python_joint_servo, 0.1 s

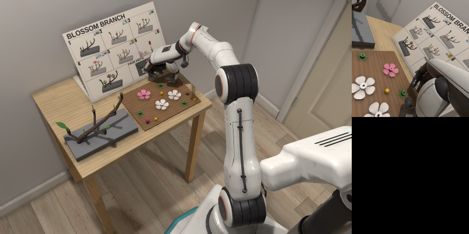R joints 43 33 81 24 63 -100, 633 -353 33, 0 0 -100, 94 33 0, 17, tips 24 40 155, 24 94 156, 9 62 105, -14 57 94, -31 56 85. Torso joints 346. Base. Camera 44 412 997, 34 -52 -79, -80 -59 4
arm.servo_j([0.743, 0.585, 1.414, 0.415, 1.107, -1.752])
arm.gripper.move(0.017)
arm.move_thumb(0.024, 0.040, 0.155)
arm.move_index(0.024, 0.094, 0.156)
arm.move_middle(0.009, 0.062, 0.105)
arm.move_ring(-0.014, 0.057, 0.094)
arm.move_little(-0.031, 0.056, 0.085)
torso.move(0.346)
base.move(0.000, 0.000, 0.000)

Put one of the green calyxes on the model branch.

arm.servo_j([0.742, 0.582, 1.427, 0.427, 1.090, -1.760])
arm.move_ring(-0.014, 0.058, 0.094)
arm.move_little(-0.030, 0.056, 0.084)
